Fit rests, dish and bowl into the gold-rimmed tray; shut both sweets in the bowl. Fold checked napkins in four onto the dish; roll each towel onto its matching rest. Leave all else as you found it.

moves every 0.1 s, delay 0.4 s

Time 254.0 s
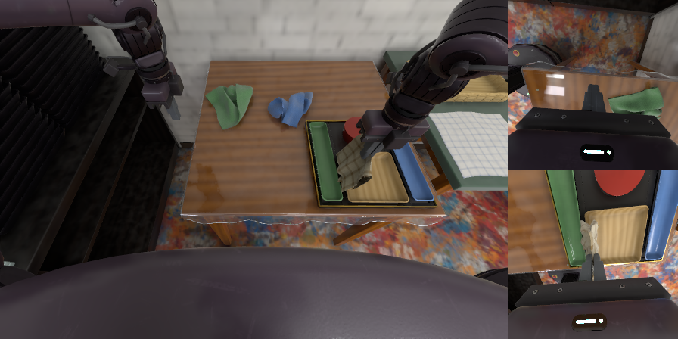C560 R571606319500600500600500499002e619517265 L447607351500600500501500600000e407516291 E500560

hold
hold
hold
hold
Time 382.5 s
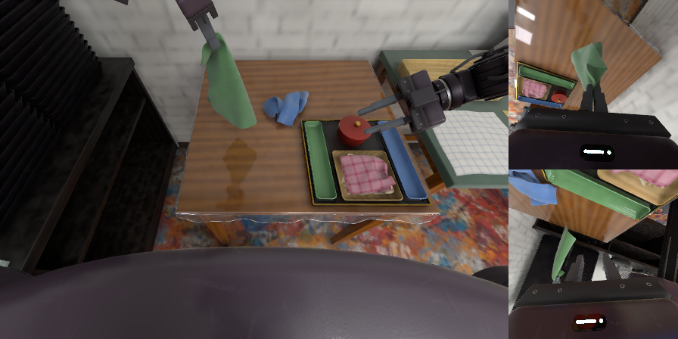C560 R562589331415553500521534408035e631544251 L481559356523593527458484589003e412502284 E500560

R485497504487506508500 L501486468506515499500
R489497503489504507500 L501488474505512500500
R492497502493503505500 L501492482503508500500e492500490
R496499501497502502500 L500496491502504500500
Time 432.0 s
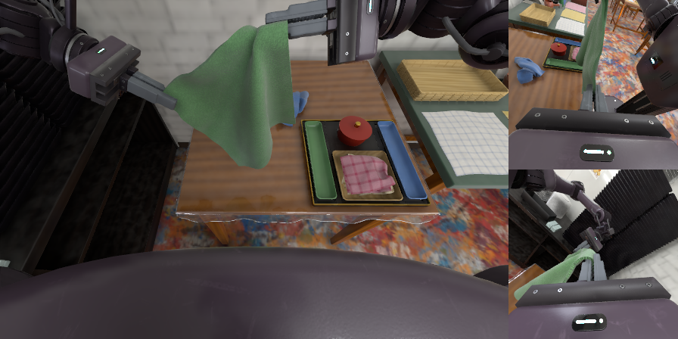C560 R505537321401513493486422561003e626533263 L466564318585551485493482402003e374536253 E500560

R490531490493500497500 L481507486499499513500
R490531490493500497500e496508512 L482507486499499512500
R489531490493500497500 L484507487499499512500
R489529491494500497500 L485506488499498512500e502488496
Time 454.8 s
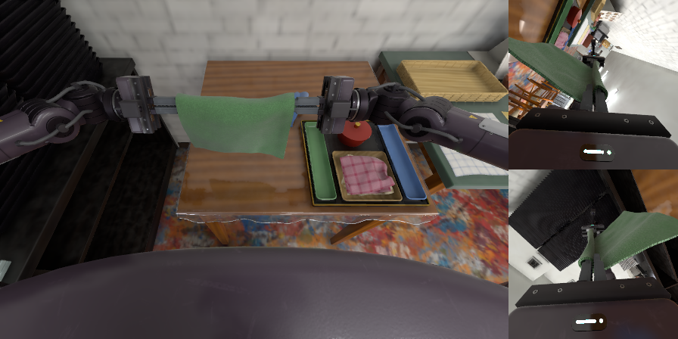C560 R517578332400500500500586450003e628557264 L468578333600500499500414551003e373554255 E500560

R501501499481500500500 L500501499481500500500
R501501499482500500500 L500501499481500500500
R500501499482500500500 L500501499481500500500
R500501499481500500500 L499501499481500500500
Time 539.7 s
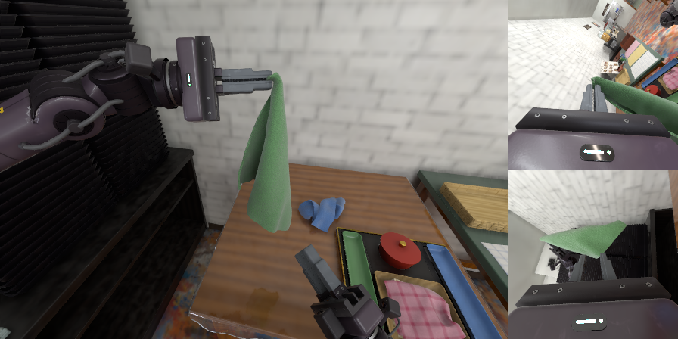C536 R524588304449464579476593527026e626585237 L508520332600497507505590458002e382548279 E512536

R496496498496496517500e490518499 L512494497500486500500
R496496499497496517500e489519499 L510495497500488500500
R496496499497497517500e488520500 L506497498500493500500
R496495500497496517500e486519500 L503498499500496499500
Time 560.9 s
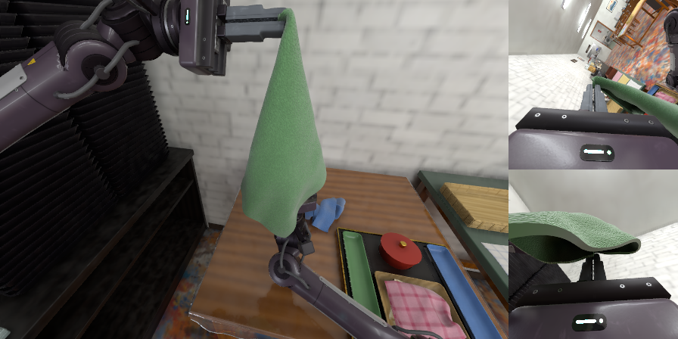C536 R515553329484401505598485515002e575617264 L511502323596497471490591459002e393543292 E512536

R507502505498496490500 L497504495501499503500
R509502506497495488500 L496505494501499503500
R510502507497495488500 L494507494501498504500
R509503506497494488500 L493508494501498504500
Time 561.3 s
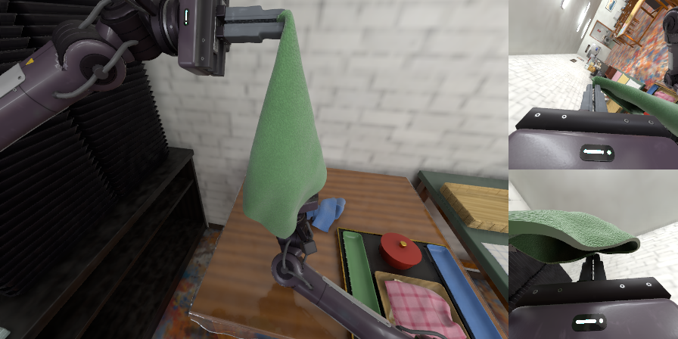C536 R516553329481402506597482516002e577616264 L510503323596498471490591459002e393543291 E512536

R509503505497494488500 L492509494501498504500
R510503505497495487500 L493509495501498504500
R511503503497496487500 L493510497501499504500
R512503501497496487500 L493511498501500504500
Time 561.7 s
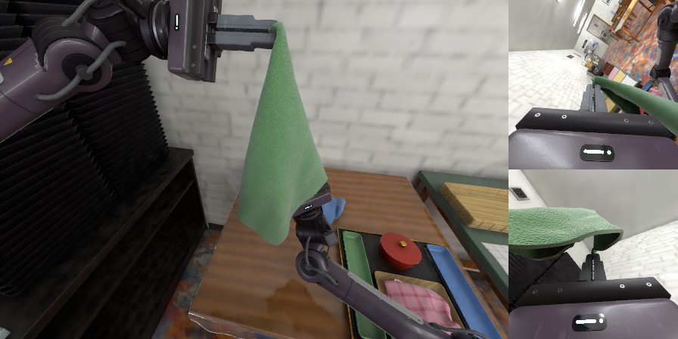C536 R519554333464407508591467525002e589611264 L508506322596503473486591460002e390543288 E512536

R511503500497497486500 L491513499501500504500
R511503500497497486500 L489516500502500505500
R511503500497497487500 L488518500502500505500
R511504499497497487500 L488518501501500505500
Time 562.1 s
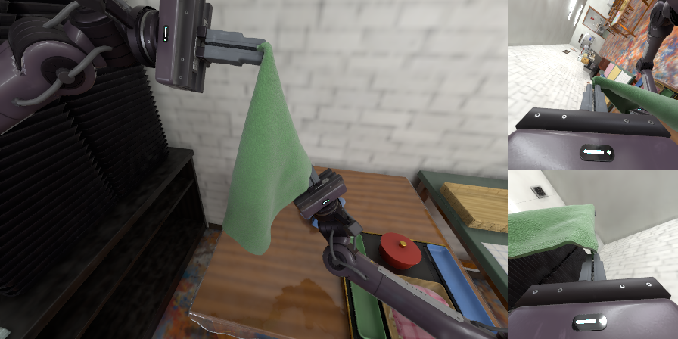C536 R523556335446416509581452533002e601604262 L504510320597508476482590461002e387544284 E512536

R510503499497498486500 L489518501501501505500
R510503498498498486500 L490517502501500505500
R509504497498499486500 L491517502501500505500
R508504496498499486500 L492517503501500504500
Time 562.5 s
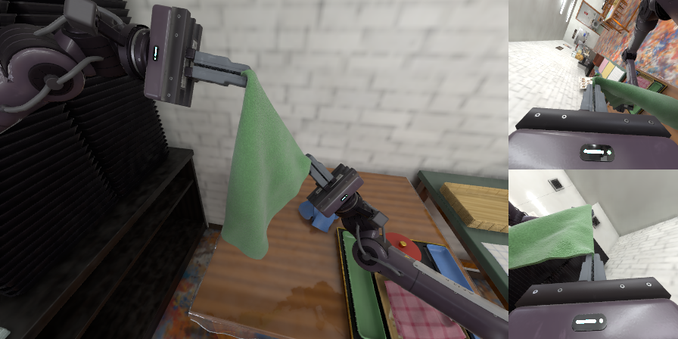C536 R529558336428431510566437540002e614592257 L499519321596516476476590463002e384545280 E512536

R507504495499500486500 L493518504501500504500e499497497
R507504495499501486500 L493519504501500505500
R506504494499501486500 L494519505502500505500
R506504494499501486500 L494520505502500505500
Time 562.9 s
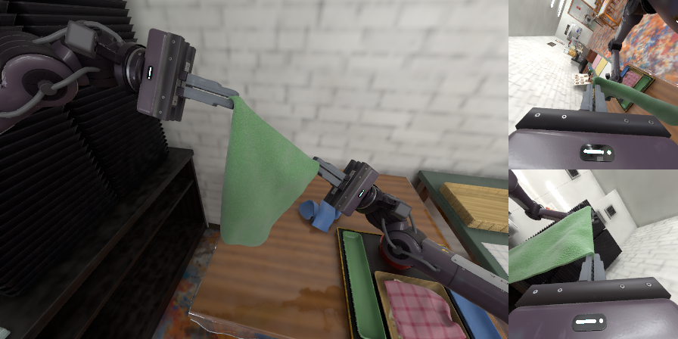C536 R532560335416446511553427543002e620584254 L495526323595522476470588464002e382546278 E512536

R506504494499501485500 L493520505501500505500
R506504494499501485500 L493519505501500505500
R505504494499501486500 L494519505501500505500
R505504494499501486500 L495519505501500504500
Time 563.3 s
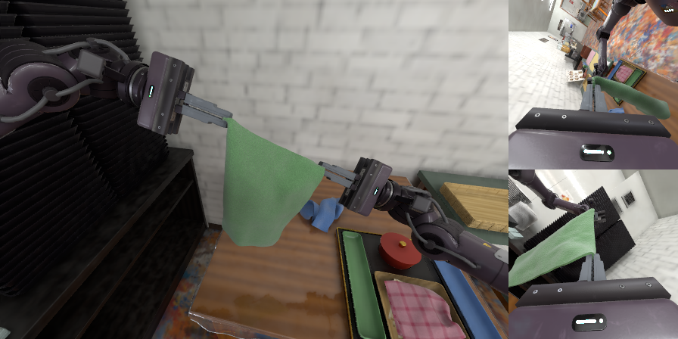C536 R535562333407465513537418544002e626574248 L492534325593529477465587466002e382546277 E512536

R504504495499501486500 L496519505501500504500
R503504494499501486500 L497518505501500504500
R502503494499500486500 L498519505501499503500
R502503494498500485500 L498519504501499503500
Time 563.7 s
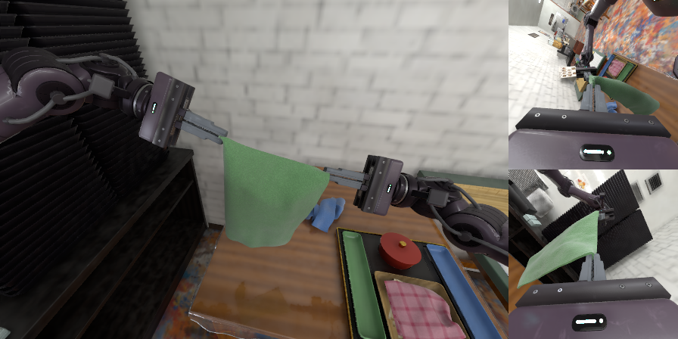C536 R537564331402486515519413545002e629565242 L489543328591535477459585467002e382545277 E512536

R501503494498501485500 L498519504501499503500
R501503494499501486500 L498518505501499503500
R502503494499501486500 L498519504500499503500
R501504494499501486500 L498519505501499503500e502494501
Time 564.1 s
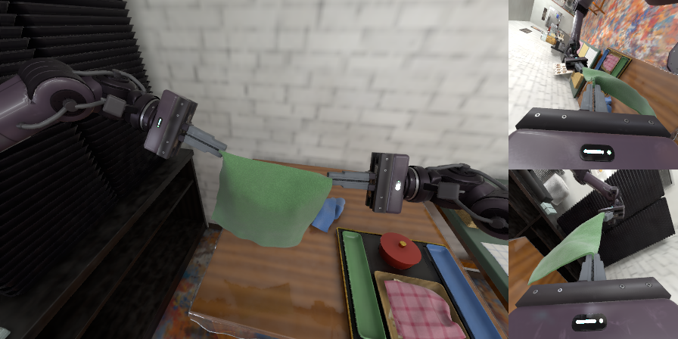C536 R538566329402507516501412547002e631558238 L487552331589540478455583467002e382545278 E512536

R501504494499501486500 L498519505501499503500e502491500
R501503495499501486500 L498518504501499503500e501490499
R501502495499500488500 L499515503e502491500
R501501496499500492500 L499509502e502494501
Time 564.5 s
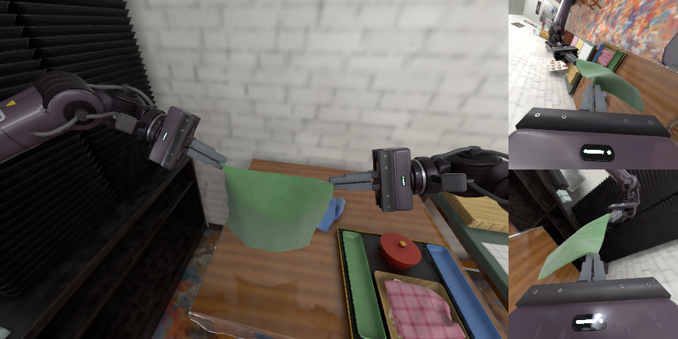C536 R539568327406528518483414549002e631552237 L487560333588544480452581467002e382545278 E512536

L500504501e502496502
R500500498500500499500 L500501499
hold
hold
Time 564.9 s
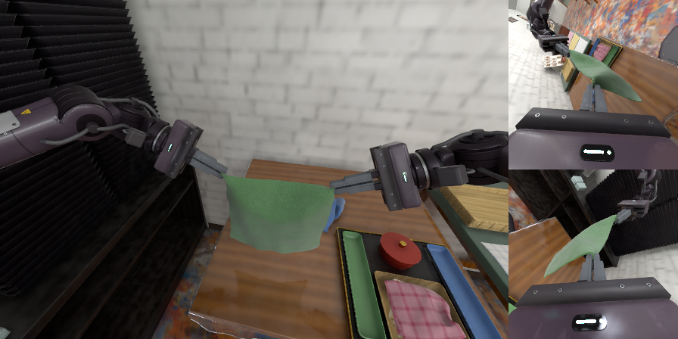C536 R540569325413545518469419550002e630547238 L486568336586547481450580468002e383542278 E512536

hold
hold
hold
hold
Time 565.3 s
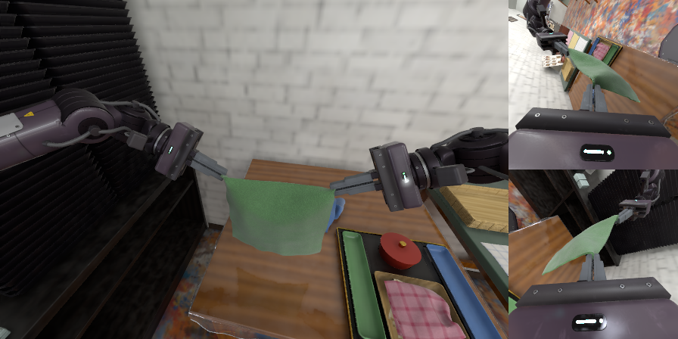C536 R540569325414547518467420550002e630546238 L486569336586547481450580468002e383541277 E512536

hold
R499499499
hold
hold
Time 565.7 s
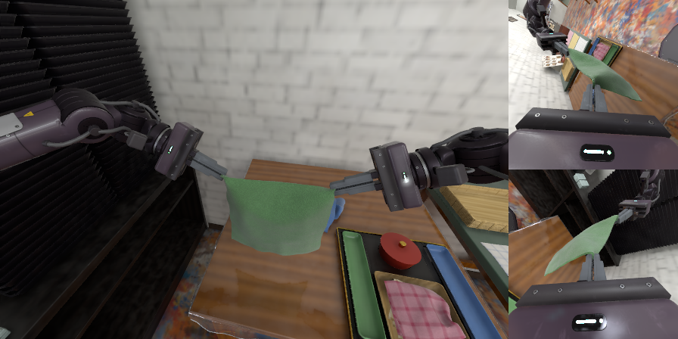C536 R540569325414547518467420550002e630546238 L486569336586547481450580468002e383541277 E512536

hold
hold
hold
hold
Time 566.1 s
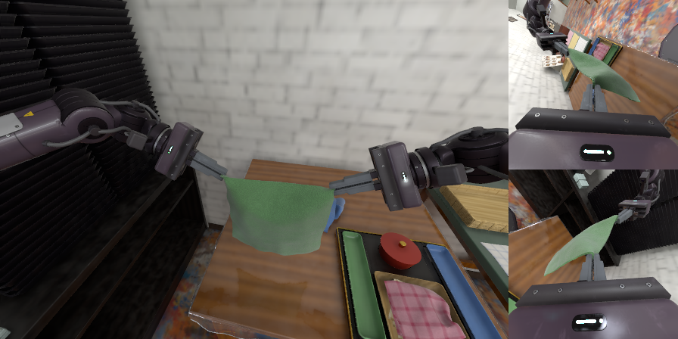C536 R539569325414547518467420550002e630546238 L486569336586547481450580468002e383541277 E512536

hold
hold
hold
R500500499496502501500 L500500499496498501500
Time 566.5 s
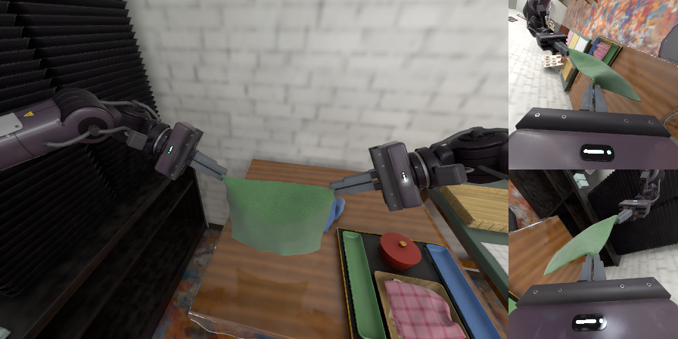C536 R539569325413547518467420550002e630546238 L486569336586547481450580468002e383541277 E512536

R501501499492504502500 L499501499492495502500
R502502499488506502500 L498502499488493503500
R502502498485508503500 L498502499486492504500
R501502498484509503500 L498502499484492504500
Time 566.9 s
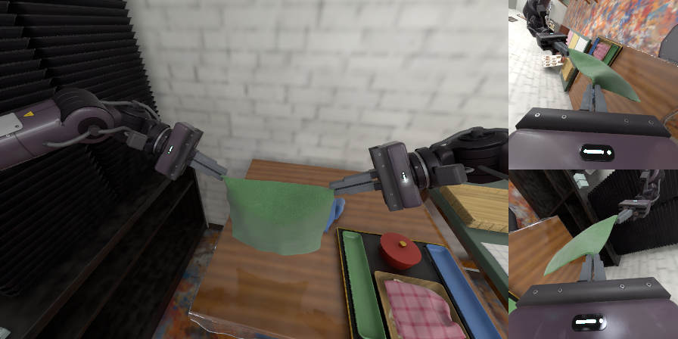C536 R539569325413547518468420551002e630546238 L486569336586547481450580467002e383541277 E512536

R501501498484509503500 L499501499484491503500
R501501499484509504500 L500501499484491503500
R501501499484509504500e500499500 L500501499484491504500
R501500499484508503500 L500500499484491504500
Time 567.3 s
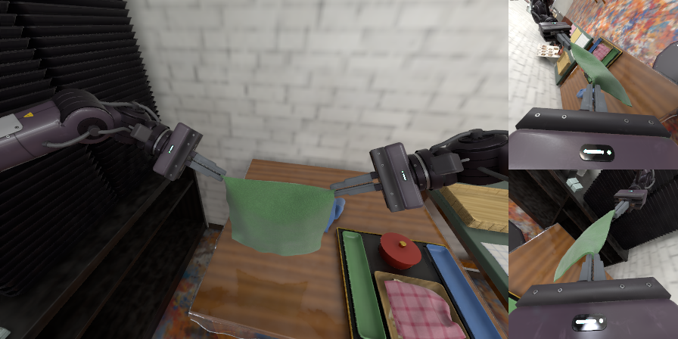C536 R540570325413547518477431569002e630547238 L485570336586547482451569447002e383542277 E512536

R500500499484508503500 L500500499484492503500
R500500499484509504500 L499500499484492503500
R500501499484509504500 L500500499484491503500
R500501498484509503500 L500500499484491504500
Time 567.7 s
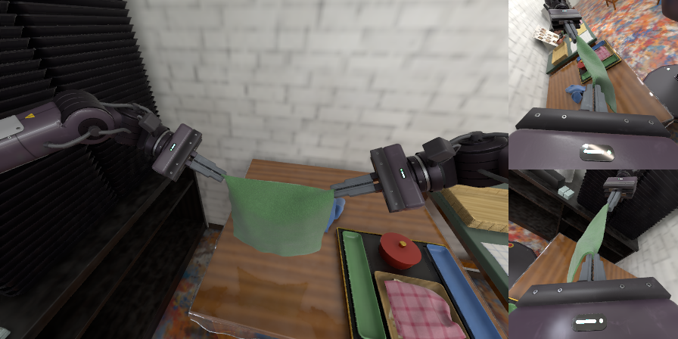C536 R540571325413547518490449586002e630548238 L485570336586547482456551426002e383543278 E512536

R500500498484509503500 L500501498484491504500
R500500499485509503500 L500500499485491503500
R501500499485508504500 L500500499485491503500
R501500499484508504500 L500500499484492504500
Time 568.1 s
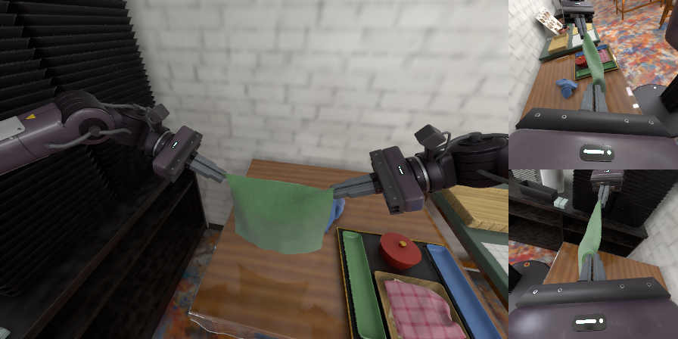C536 R540571325413547518505472596002e630548238 L485571336586547481465528410002e383544278 E512536

R500501499483509503500 L500501498484492504500
R500501499484509503500 L500500499484491503500
R500500499485509503500 L499500499484491503500e500498500
R500500499484509503500 L499500499484491503500
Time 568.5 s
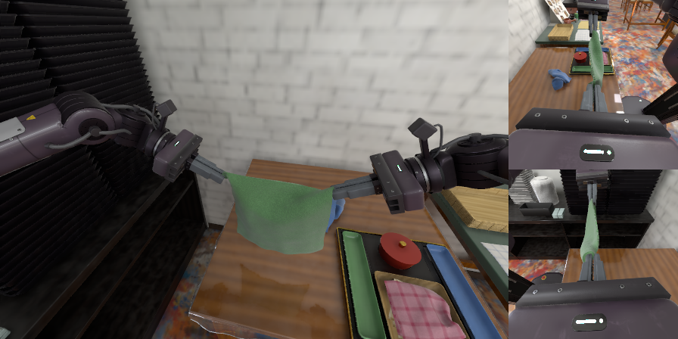C536 R541572325413546518518496598002e630549238 L485571336586547482477504403002e383545278 E512536

R500500498484508504500 L500500498484491504500
R500500499484508504500 L500501499484491504500
R501500499484509503500 L500501499484491503500
R500501499484509503500 L500500499484491503500
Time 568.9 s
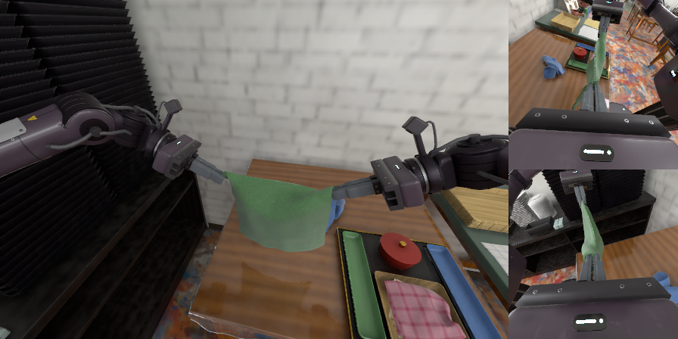C536 R541572325414547518531521593002e630550238 L485571336586547481491479403002e383545278 E512536

R500500499484509504500 L500500499485492504500
R500500499484509504500 L500500499485492504500
R500501499484509503500e500498501 L500500499484491503500
R500501498484508503500 L500500499484491503500
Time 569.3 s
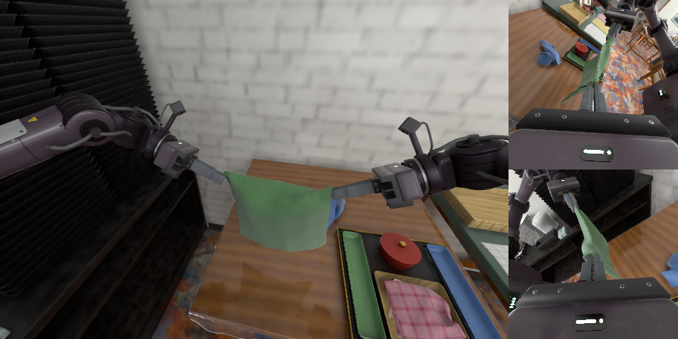C536 R541572325414547518541545579002e630551239 L485572336586547482505455411002e382546278 E512536

R500500498484508503500 L499500499484491503500
R500500499484509503500 L500500499484491504500
R500500499484509504500 L500501499484491504500
R500500499484509504500 L500500499484491503500
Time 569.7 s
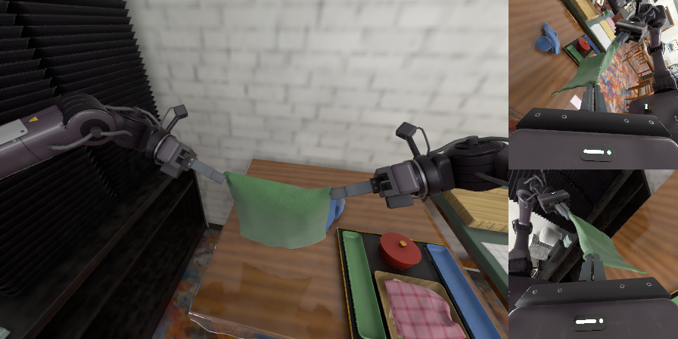C536 R540573325414547518548565560002e630551239 L485572336586547481519436426002e382546279 E512536

R500500499484509503500 L500500499484491503500
R500500499484508503500 L500500499485491504500
R500501499484508503500 L500500499484491504500
R501500499485509503500 L500500498484492503500e501497501
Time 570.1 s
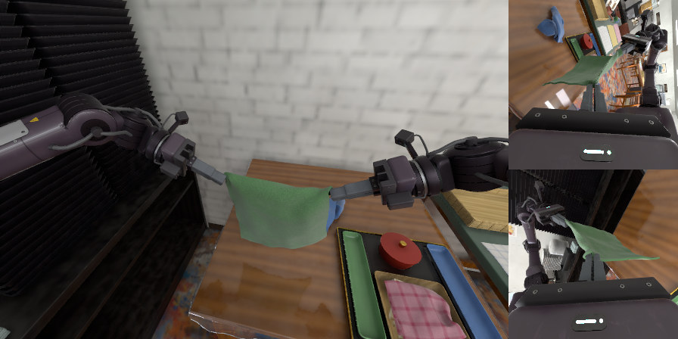C536 R541573325413547518550579535002e630552239 L485573336586547482532421447002e383547279 E512536

R501500499485509503500 L500500499484492503500
R500500498484509504500 L500500499484491504500
R500501499484509504500 L500501499484491504500
R500501499484509503500 L499500499485491503500
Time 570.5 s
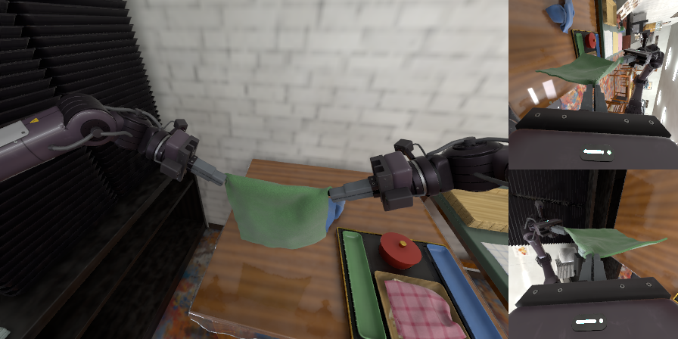C536 R540574325414547517549587508002e630553240 L485573336586547482542413473002e382548279 E512536

R500500499484509503500 L499500499484491503500
R500500499484508503500 L500500499484491504500
R501500499484508504500 L500500499484491504500
R501500499484509504500 L500500499484491503500
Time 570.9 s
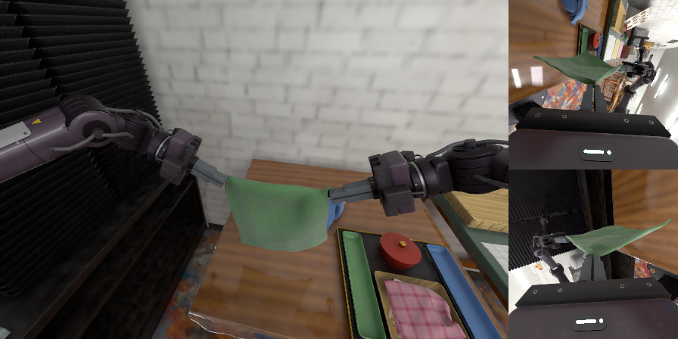C536 R541574325413547518543588480002e630554240 L485574336586547481548412500002e383548279 E512536

R501500498484509503500 L499500499484491503500
R501500498484509503500 L499500499485492504500
R500500499484509503500e500497501 L499500499485492504500
R501501499484509503500 L500500499484491504500
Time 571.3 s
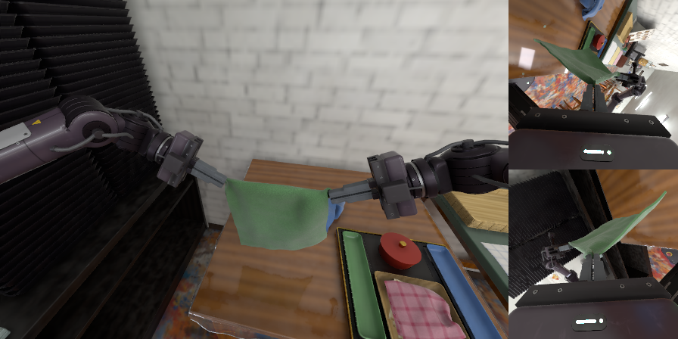C536 R540575325413546518534582454002e630555240 L485574336586547482550418528002e383548280 E512536

R501500499485508503500 L499500499484491503500
R501500498488506503500 L499500499488493503500
R501500499491504502500 L499500499492495502500
L499500499496497501500
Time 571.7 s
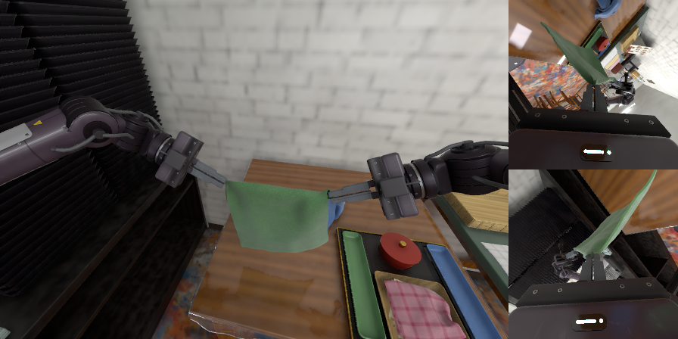C536 R540575325414547518523569431002e630556240 L485574336586547481549431553002e383549280 E512536

R501499499499501500500
hold
hold
hold
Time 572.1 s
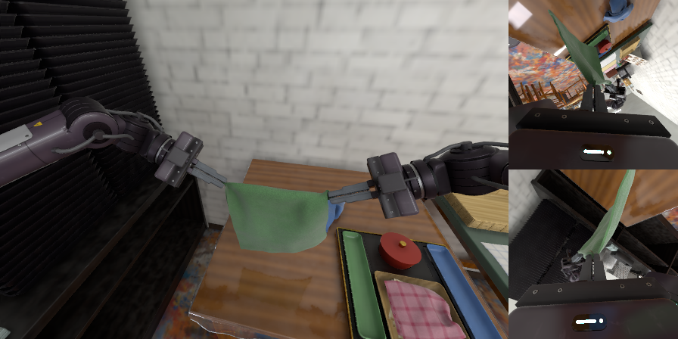C536 R540575325413546517514557419002e630556240 L485575336586547482545443568002e382550280 E512536

hold
hold
hold
hold
hold
